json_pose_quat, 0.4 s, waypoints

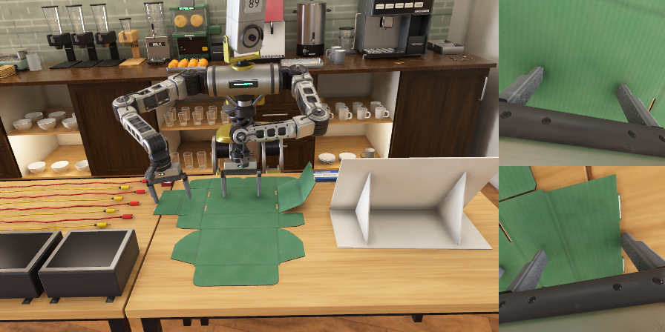R 480 -256 22, 1 15 -99, -3 -99 -15, 110. L 459 -13 16, 21 0 -98, -2 -100 0, 110. Base. Camera 1588 49 702, -89 -2 -46, -1 100 -4
{"right": {"position": [0.480, -0.256, 0.022], "rotation": [0.074, -0.997, 0.015, -0.004], "gripper": 0.110}, "left": {"position": [0.459, -0.013, 0.016], "rotation": [0.001, 0.995, -0.012, 0.104], "gripper": 0.110}, "base": [0.000, 0.000, 0.000]}

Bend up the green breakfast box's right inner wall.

{"right": {"position": [0.481, -0.241, 0.053], "rotation": [0.108, -0.994, 0.010, -0.002], "gripper": 0.101}, "left": {"position": [0.459, -0.013, 0.002], "rotation": [0.001, 0.995, -0.012, 0.100]}}
